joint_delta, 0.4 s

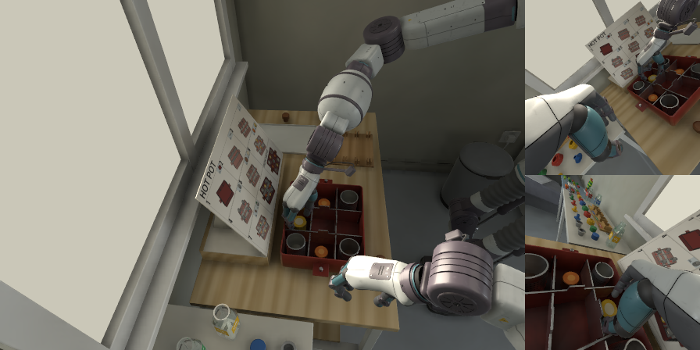R joints 89 12 -95 81 52 -42 31, 718 235 66, 3 3 -100, 62 78 4, 29, tips 21 24 153, 22 92 155, 9 54 91. L joints -2 66 23 117 69 -63 2, 549 514 214, 0 0 -100, -97 25 0, 44, tips 21 -26 153, 30 -90 155, 6 -90 154. Torso joints 507. Base. Camera 654 819 928, 18 -64 -74, -98 -18 -9

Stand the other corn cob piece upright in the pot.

R516512512527512478501501t500500500i500500500m500500502 L500500500501500500500499t500500500i500500500m500500500 B500500500
